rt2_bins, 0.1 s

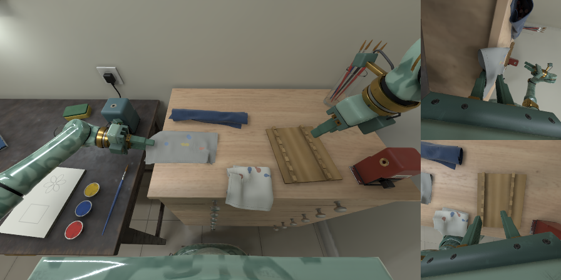R 415 -284 980, 24 10 -97, 34 -94 -1, 40. L 469 207 829, 0 -95 -31, 0 -31 95, 22. Base. Head 0 55. Camera 172 0 1282, 57 0 -82, 0 -100 0

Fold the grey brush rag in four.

0 128 128 128 128 128 128 161 128 128 127 128 128 128 215 128 128 128 128 128
